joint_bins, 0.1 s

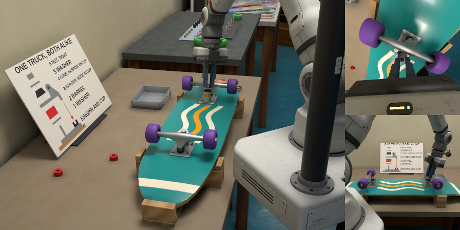R joints -2 36 102 12 53 3, 557 55 960, -19 17 -97, -17 -98 -13, 13. Torso joints 553. Base. Camera -651 718 1489, 83 -36 -43, -41 -91 -3

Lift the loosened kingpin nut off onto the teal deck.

129 127 129 127 127 96 20 128 128 128 128
